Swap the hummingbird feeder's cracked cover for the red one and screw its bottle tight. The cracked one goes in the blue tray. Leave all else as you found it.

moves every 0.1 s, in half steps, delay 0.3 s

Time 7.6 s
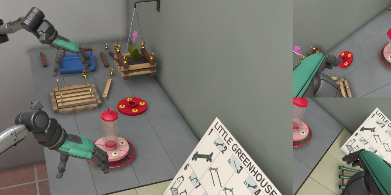C532 R460678441500600501593500537096t515488623i521606624m504606625r487607622l472604602e388633361 L437658544501600500407501463096t515512623i521394624m504394625r487393622l472396602e356644589

hold
B503501500
B509502500
B518505500
B526507500
B533510500
B537510500
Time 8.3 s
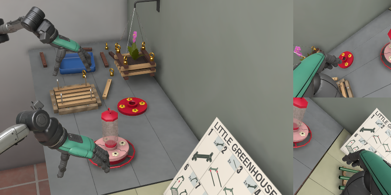C532 R461678442501600501593499537096t515488623i521606624m504606625r487607622l472604602e389633362 L438658545501600500407501463096t515512623i521394624m504394625r487393622l472396602e357644590

B538510499
B535509499
L498498498 B530509500
B523507500
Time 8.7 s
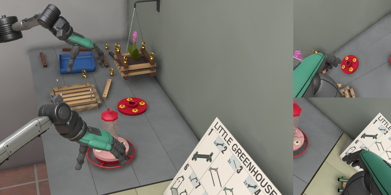C532 R473678451500600500593500537096t515488623i521606624m504606625r487607622l472604602e399633370 L450658554501600500407501463096t515512623i521394624m504394625r487393622l472396602e367644597

B515504500
hold
hold
hold
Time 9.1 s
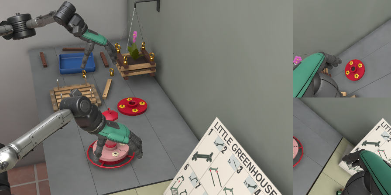C532 R482679457500600500593500537096t515488623i521606624m504606625r487607622l472604602e409634377 L460659561500600500407500463096t515512623i521394624m504394625r487393622l472396602e378644605

hold
hold
R502500502
hold
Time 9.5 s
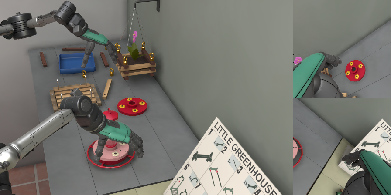C532 R483678457500600501593499537096t515488623i521606624m504606625r487607622l472604602e411634378 L460658561501600500407501463096t515512623i521394624m504394625r488393622l472396602e379644606

hold
hold
hold
hold
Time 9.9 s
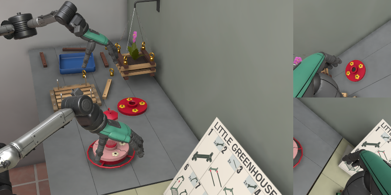C532 R483679458500600500593500537096t515488623i521606624m504606625r487607622l472604602e411633378 L460659561501600500407501463096t515512623i521394624m504394625r488393622l472396602e379644606

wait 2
R500500502
Re503524503
Re505546505
R498502500e503570507
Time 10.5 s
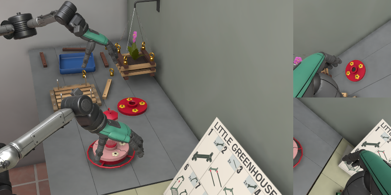C532 R483678458500600501593500537096t515488623i521606624m504606625r487607622l472604602e411633378 L460658561501600500407501463096t515512623i521394624m504394625r487393622l472396602e379644606

R500498500500498500500e503586513
Re506590522
R498500500e504574521
Re503542515
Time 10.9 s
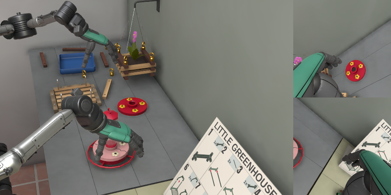C532 R483678458500600501593499536096t515488623i521606624m504606625r487607622l472604602e411642379 L460658561501600500407501463096t515512623i521394624m504394625r487393622l472396602e379644606

hold
hold
hold
hold
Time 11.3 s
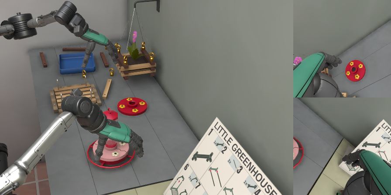C532 R483679458500600501593500537096t515488623i521606624m504606625r487607622l472604602e412656383 L460658561501600500407501463096t515512623i521394624m504394625r487393622l472396602e379644606

Rr500499500
Ri501500500m501500500r500482501l500495503
Ri502500500r501452490l503467506
Ri502500500m502500500r502439461l507440489
Rr502459450l507445459
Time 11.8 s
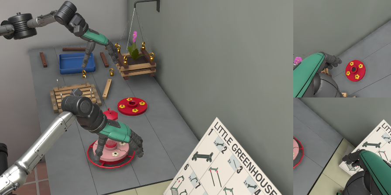C532 R483678458500600501593500537096t515488623i521606624m504606625r487605622l472604602e412656383 L460658561501600500407501463096t515512623i521394624m504394625r488393622l472396602e379644606

Rr501485464l502474455
Rr501498482l501496472
Rl500501493
Rr500500498l501500498
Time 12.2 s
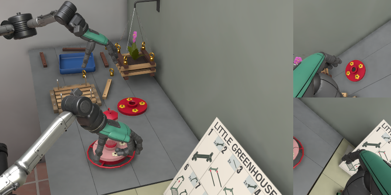C532 R483678458500600501593500537096t515488623i523606624m506606625r489541578l479538578e412656383 L460658561501600500407501463096t515512623i521394624m504394625r488393622l472396602e379644606

Rr500500498l500500498 Lr500501500
Li501500500m501500500r500518501l500506503
Li502500500r501548490l503533507
Li502500500m502500500r502561461l507559489
Lr502541450l507555459
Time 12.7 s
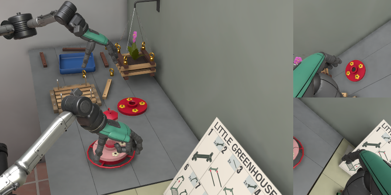C532 R483678458500600501593500537096t515488623i523606624m506606625r490540568l479539561e412656383 L460658561501600500407501463096t515512623i521394624m504394625r488393622l472396602e379644606

Lr501515460l501527455
Lr501502482l501504474
Ll501498490
R500498502500502500500t500502501i500495501m500498500 Lt500498501i500505501m500502500r500500498
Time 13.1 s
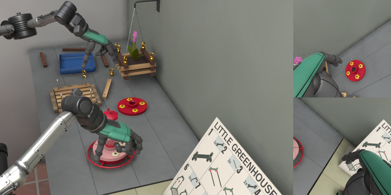C532 R483678458500600501593500537096t515488623i523606624m506606625r490540566l478539560e412656383 L460658561501600500407501463096t515512623i523394624m506394625r489458585l478458589e379644606

R498494508500520500500t500507501i500489501m500492500 L502506492496502499500t500493501i500508501m500508500
R496488518500542500500t500511501i500486501m500488500 L506516483490506498500t500489501i501507501m500512500l500500499
R494482527498568500500t500512501i501495500m500488500e561534558 L510526473486510497500t500493501i501505500m500505500
R494476536498588500500t500505500i501496500m500495500e584554594 L513532470482512496500t500495500i500504500m500505500
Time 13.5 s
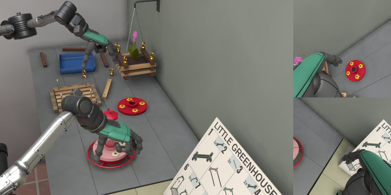C532 R483678458500600501593500537096t515488623i523604625m506606625r490540566l478539560e412656383 L460658561501600500407501463096t515512623i523396625m506394625r490460567l479461561e379644606

R494476536498580500500t500502500i500501500m501500500e580538593 L510528473484510497500t500492501i500504500m500504500r500500499l500500499
R495482525498560500500t500507500i500496500m500496500r500501499l501501499e562502564 L506520481488508497500t499500500i500501500m500501500l501500500
R494488517498544502500t500501500i500500499m500499500r500501500e546452526 L505514485492506498500t500495500i500503500m500503500
R495488513500540502500t500506500i500497500m500497500l500500499e540410505 L505512485492504498500t500502499i500500499m501500500
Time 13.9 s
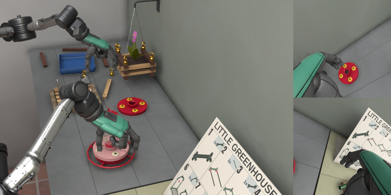C532 R482676462500600501600500504078t515500625i524593626m506593625r490540566l478539560e422661393 L462662557502600494405500468083t515502625i524404626m506404625r490460567l479461560e378647605

R497486512502540500500t500499500i500501500m500499500l500499500e535388499 L505510485492504498500i500499500m501500500
R497490514502540500500e531392509 L503514486492504498500m500499500
R497490516502542500500e527396518 L505514487492506498500t500501500
R496488518502544502500e525396534 L505512487492506498500
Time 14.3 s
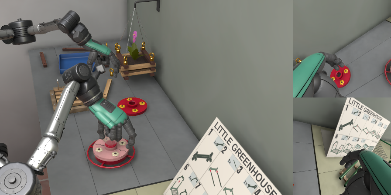C532 R481672468500600500592499461071t515504625i524590625m506591625r490540566l479539559e433654401 L464666552503599485404499473074t515497625i524408625m506408625r490460566l479461560e378650605

R496486518500546502500e522408540 L505514485492506498500i500501500
R496486518500546500500e519416547 L505514485492504498500
R495486523500554500500e516416559 L506518481490506498500e498510498
R493480533500576502500e516404585 L509526475486510497500e497522495
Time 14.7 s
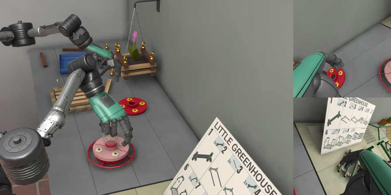C532 R480670470501600500579500439072t515504625i524591625m506590625r490541566l479539559e439633404 L465669550503598480403498476079t515500624i524406625m506407625r490460566l479461560e377653605

R493474543500596502500e511400609 L513532468482512496500
R491474549500608502500e506418616 L514538464480512496500
R491476549500610502500e499440608 L514538464478514495500
R489480549500610502500e495460597 L514538462478514495500
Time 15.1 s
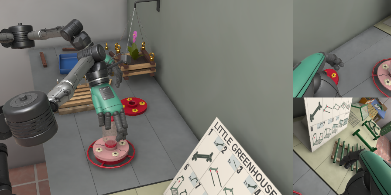C532 R479667475500600500546500411072t515504625i524591625m506590625r490541566l479539559e443615416 L466673545503596473402498482078t515500624i524407625m506407625r490460566l479461560e377655604

R491482549500608502500e494476585 L514536462480514496500
R491486551502608502500e500496566 L515538460480512496500
R491486551502608502500e505510544 L514536462480512496500
R489492549502610502500e508516520 L514536462480512496500
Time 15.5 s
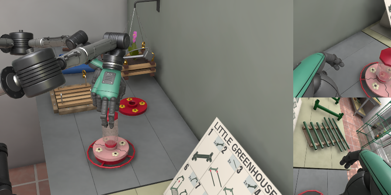C532 R478663484500600499473500404072t515504625i524591625m506590625r490541566l479539559e443602438 L469680537502591459400499492078t515500624i524407625m506407625r490460566l479461560e376662602

R489498549502610502500 L514538462480514496500
R491498549502608502500 L516536463479514493500
R492498545502600502500 L513536466481512494500
R492500537502582502500e505510456 L510528472484508497500
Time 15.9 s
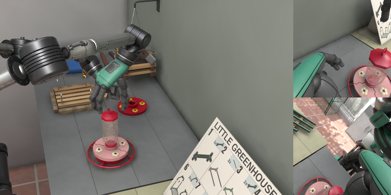C532 R476661495500600499414500449072t515504625i524591625m506590625r490541566l479539559e443602448 L472688529500585448400501501078t515500624i524407625m506407625r490460566l479461560e377668598

R493500525503558503500e507512459 L506518481490506498500
R496500511503530503500e504510472 L502508490
Re503506488
L500498500
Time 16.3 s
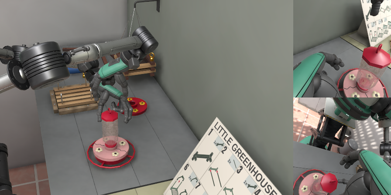C532 R474660504501600499401501514072t515504625i524591625m506590625r490541566l479539559e444603444 L475695522498578437401505509078t515500624i524407625m506407625r490460566l479461560e377673594

L500498500
Rt500501500i500498500m500498500 L498500498
R498514498t500503500 L498510481500504500500
R497532495500498498500t500514500i499493500m500493499r500500498l500501499 L497526458500508500500
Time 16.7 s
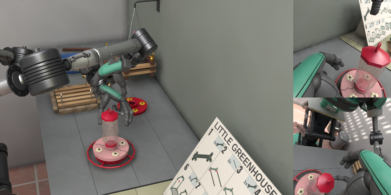C532 R473660505499600500404499527072t515504625i524591625m506590625r490541566l479539559e444605440 L476696521498577436401505510078t515500624i524407625m506407625r490460566l479461560e378674593

R498552491t500502500i500498500m500499500r500499500l500501500 L493542437498512500500
R498560491 L493552429498514500500
R497560493500502500500r500500501l500500501e511532486 L495548446500512500500
R499548496e511532488 L497536475
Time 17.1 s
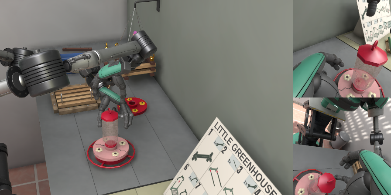C532 R473663505500600500404500527064t515509625i524587625m506587625r490541566l479539559e445606440 L475698517496576436401505513078t515500624i524407625m506407625r490460566l479461560e379675591

R498542498t500499500 L498526498500500500500
R500538500 L499524504
R500532502500502500500 L499526504
R502526500 L499528504
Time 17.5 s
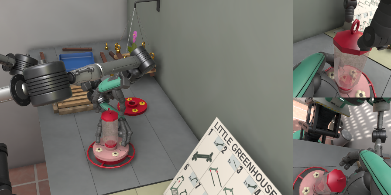C532 R473674504500600500404500527065t515507625i524587625m506587625r490540566l478539560e447611437 L474706507491576436402505520078t515500624i524407625m506407625r490460566l479461560e381679584

R502516498 L500528502t495500500
R502508498
Lt491499500
Lt490499500m495499502
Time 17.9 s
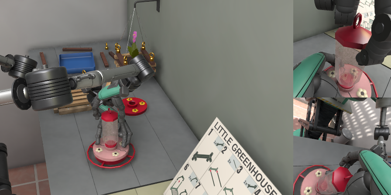C532 R472681504500600500404500528066t515507625i524587625m506587625r490540566l478539560e447614437 L474708507492575435402507520078t520500624i524407625m509407624r490460566l479461560e380680584

R504500501 Lt489499500
Rt500504500i500495500m500496500 Lt488498500
R507500504m500495500 Lt488498500m494499502
Rt500504500i500495500m500495500 L498528502t487498499m494498502
R507502504500498500500t500504500i500495500m500495500 Lt486498499m493498502
Rt500504500i500495500m500498500 Lm493498501
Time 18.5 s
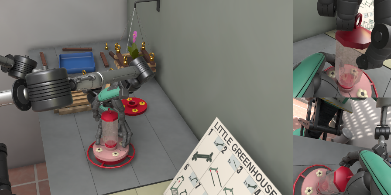C532 R472682504500600501404500528064t515507625i524586625m506587625r490540566l478539560e448615437 L475708507492575435402507520078t520500625i524407625m509408625r490460566l479461560e380680584

Rt500504500i500499500m500501500 Lt486498499m493498501
Rt500504500i500501500m500501500 Lt485498498m493498501
R506502499500498500500t500504500
R504502501500496500500t500502500i500497500m500497500 Lt485498498
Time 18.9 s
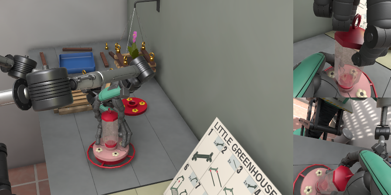C532 R472682504500600501404500527053t515513625i524580625m506582626r490540566l478539560e448615438 L474708507493575434402508520078t518500625i524407625m507407625r490460566l479461560e380680584

R504502501500492500500t501513498i499491499m500492498r500500498l501500498
R504502501500482500500t501523495i499486498m500487497r500500497 Lt485497499
R504502501500468500500t502528493i499485498m500486497r500500497l501500497 Lm494498501
R504502501498446500500t502529493i499484498m499485497r500500497
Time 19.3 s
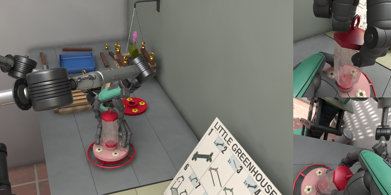C532 R473682504501600501403501525052t515515625i524581625m506583626r490540566l478539560e448615438 L474708507493575434402508520079t516500624i524407625m506407625r490460566l479461560e380680584

R504502501498420500500r500500497l501500498
R502502500498398500500r500500497l500500498 Lt485497499
R502502500500388498500r500500497l500500498e491490559
R502502500500386498500
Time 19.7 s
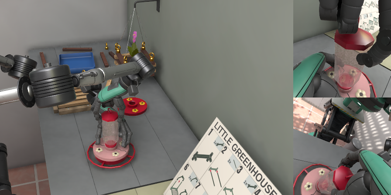C532 R473682504501600501400501497048t516516625i524578625m505580625r490540562l479539556e448616443 L474708507492575434402507520078t516500624i524407625m506407625r490460566l479461560e381680584

R500502500498388500500t500530492m501488497r500501497l500501498 Lm494497501
R500504500498388500500 Lt484496498
R500504498500386498500e490466498
R500504498500386498500i498488498m500490498r499501499l500501498 Le498502502
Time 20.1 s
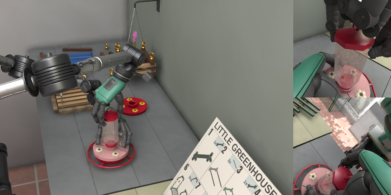C532 R473681504501600502423502437048t517515625i524577625m505579625r490540559l479539554e447615455 L474707507492575434402507520078t516500625i524407625m506407625r490460566l479461560e381680584

R498504498500386500500
R499502496500388500500 Lm494497501
R499504496500388500500t498532493r500501499
R499504496500388500500
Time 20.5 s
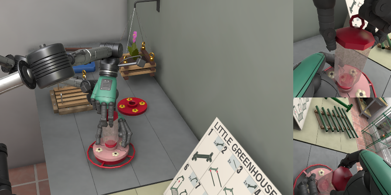C532 R473681505500600501489501401048t517514624i524576625m507577625r490541557l479541552e445609456 L474707507492575434402507520078t515500624i524407625m506407625r490460566l479461560e381680584

R499504494502386500500t496532493r500502499e489474420
R500504492502386500500 Lt484497498
R500504492502386500500 Lm495500500
R502504492502388500500
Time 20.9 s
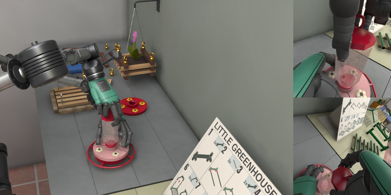C532 R473681505500600500569500428048t518514625i524577626m507578625r490542556l478541551e444603446 L474707507492575434402507520079t515499624i524407625m506405625r490460566l479461560e381679584

R502504492502388500500e485536382
R504504491502388500500t495530492 Lm495501501
R504504491502386500500e478566391 Lt483498498m495502501
R506504491502390498500 Lt483499498
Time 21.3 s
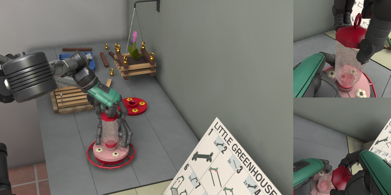C532 R473681505500600499599500488048t518515625i524578626m507579625r490543556l478541551e441602428 L474708507492575434402507520078t516499624i524407625m506404625r490460566l479461560e381679584

R508504491504400499500t495529492i498484497m499487497 Lm496503501
R510502494504412501500 Lm496504501
R511502494504438501500
Lt484500498m496505500
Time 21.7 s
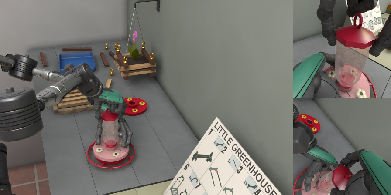C532 R472681505501600498574501567048t517517624i524579626m507581625r490543556l478541551e438612408 L474707507492575434402507520078t515498624i524407625m506404625r490460566l479461560e381679584

R511502496502492500500 Lt484501498
Lm496506500
Lm496507500
R509502496t497518496i499489498m500490498 Lt484502498
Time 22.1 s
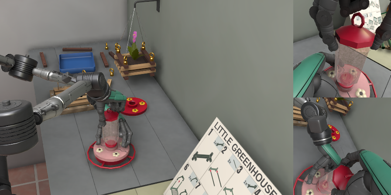C532 R472681505501600499545500589048t516517624i524579626m507581625r490543556l478541551e436617403 L474707507492575434402507520078t515498624i524407625m506404625r490460566l479461560e381679584

R507502497500504502500t499504500i500497500m500498500
R506502499500508502500t500499500i500501500m500501500 Lm497508501
R506502499500510502500t500499500i499501500m499501500
R504502499502512500500t499499500i499502500m499501500 Lt485502498
R504502501502518500500t499498500i499502500m500502500 Lm496508500
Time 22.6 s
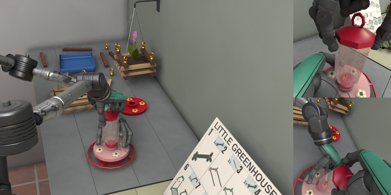C532 R472681505501600499545500589049t516516624i525580626m507582625r490543556l478541551e436617403 L475708506492575434402507520078t515499624i524407625m506405625r490460566l479461560e381679584

R502502502500530502500t499491500i500506500m500506500r500499502l500499501
R500504502497556503500i499508500m500507500r500496504l501497503e510508510
R500504500498582502500i500504500m500503500r500499505l501498505
R502504500498600502500i499500500m500499500r500499503 Lm497507501
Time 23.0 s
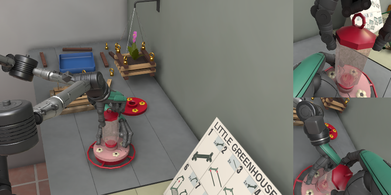C532 R472681504501600500552500585054t516514625i524583626m506584625r490543556l478541551e436616403 L475707506492575434402507520079t515500624i524407625m506406625r490460566l479461560e381679584

R503500503498608500500i500498500r500500502l500500502 Lt486501498
R503502505498614502500r500500502l500500502
R501502504498616502500r500500502 Lm496508500
R502502502498616502500r500500502l501500502e526480608 Lt486501498
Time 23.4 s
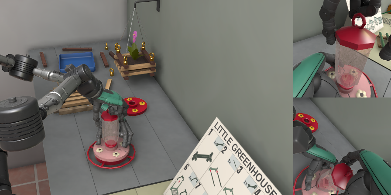C532 R472681504500600499582501557068t515506625i524589626m506589625r490541560l479539555e439616408 L475708506492575434402507520079t515500624i524407625m506406625r490460566l479461560e381679584

R502502502498614502500r500500502
R502502502498614502500r500500502l500500502
R500502502497614503500r500500502e506496595 Lt486500499
R500502502497616503500e496484593
